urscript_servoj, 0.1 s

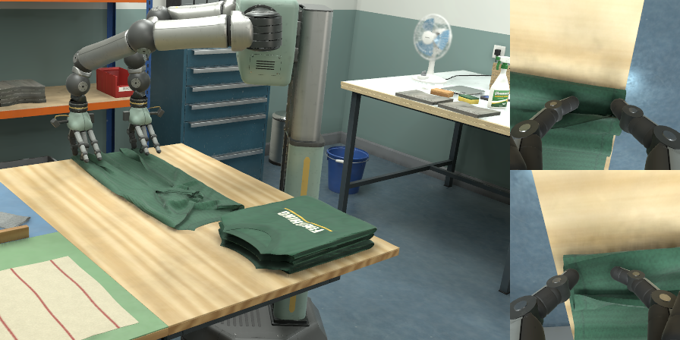R joints 83 22 -109 101 -70 -11 44, 452 -86 29, 0 -1 -100, -57 82 0, 35, tips 0 -27 145, 23 103 129, 0 25 146, -23 102 129. L joints 85 -5 -122 45 -62 19 -89, 636 27 30, 0 -1 -100, 58 -81 1, 35, tips 0 27 145, 23 -103 129, 0 -26 147, -23 -103 129. Torso joints 782. Base. Camera 255 2192 733, -9 -94 -32, -99 7 8
servoj([1.4419, 0.3916, -1.9110, 1.7712, -1.2176, -0.1941, 0.7601]) # right
rq_move(185) # right
set_thumb([0.000, -0.027, 0.145]) # right
set_index([0.023, 0.103, 0.129]) # right
set_middle([0.000, 0.025, 0.146]) # right
set_ring([-0.023, 0.102, 0.129]) # right
servoj([1.4860, -0.0813, -2.1362, 0.7810, -1.0895, 0.3231, -1.5551]) # left
rq_move(184) # left
set_thumb([0.000, 0.027, 0.145]) # left
set_index([0.023, -0.103, 0.129]) # left
set_middle([0.000, -0.026, 0.147]) # left
set_ring([-0.023, -0.103, 0.129]) # left
set_torso([0.782])
set_base([0.000, 0.000, 0.0000])

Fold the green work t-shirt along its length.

servoj([1.4383, 0.3902, -1.9122, 1.7675, -1.2145, -0.1967, 0.7584]) # right
set_index([0.023, 0.102, 0.130]) # right
set_ring([-0.023, 0.103, 0.129]) # right
servoj([1.4814, -0.0834, -2.1369, 0.7796, -1.0863, 0.3195, -1.5529]) # left
set_ring([-0.023, -0.102, 0.130]) # left
set_base([0.000, 0.000, -0.0001])
